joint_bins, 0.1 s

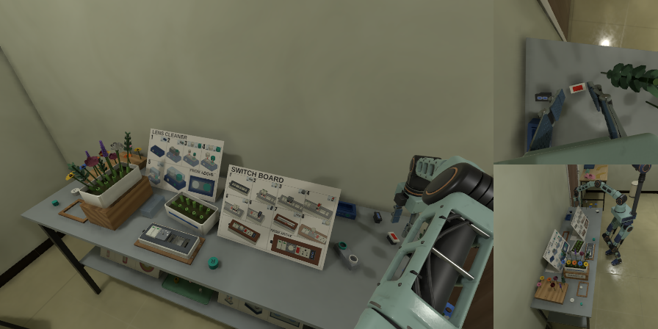R joints 58 64 21 56 -29 58 -119, 467 -534 875, -1 -15 -99, -100 9 -1, 56. Torso joints 382. Base. Camera 7 123 1536, 81 -11 -57, -14 -99 0

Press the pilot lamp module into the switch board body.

129 128 128 132 127 124 128 103 128 128 128 128
